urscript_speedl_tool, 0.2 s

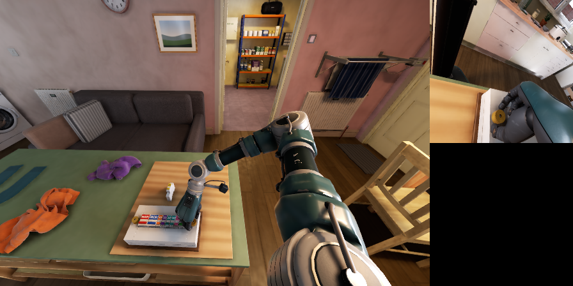R -84 595 247, 1 100 0, -45 1 -89, 17, tips 15 25 124, 15 69 125, 7 43 74, -10 41 65, -21 40 59. Base. Camera 1491, 0 63 78, 100 0 0

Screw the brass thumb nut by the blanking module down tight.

speedl(in_tool([0.001, 0.002, -0.003, 0.03, -0.02, -0.26]), a=5)
rq_move(212)
set_thumb([0.000, 0.000, 0.000])
set_index([0.000, 0.000, 0.000])
set_middle([0.000, 0.000, 0.000])
set_ring([0.000, 0.000, 0.000])
set_little([0.002, -0.005, 0.007])
set_base([0.000, 0.000, 0.00])
